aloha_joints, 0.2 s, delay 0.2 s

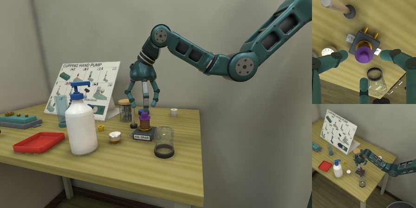R joints -20 36 84 -10 -81 -166, 595 169 126, 0 0 -100, -100 -8 0, 68, tips 0 -42 152, 37 21 152, -36 21 152. Torso joints 811. Base. Camera 348 629 261, 38 -89 -24, -92 -39 -2
[-0.350, 0.627, 1.461, -0.172, -1.410, -2.900, 0.46, 0.000, -0.042, 0.152, 0.037, 0.021, 0.152, -0.036, 0.021, 0.152, 0.811, 0.000, 0.000, 0.000]

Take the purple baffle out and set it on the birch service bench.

[-0.351, 0.599, 1.415, -0.176, -1.337, -2.886, 0.30, 0.000, -0.031, 0.152, 0.028, 0.016, 0.152, -0.028, 0.016, 0.152, 0.811, 0.000, 0.000, 0.000]
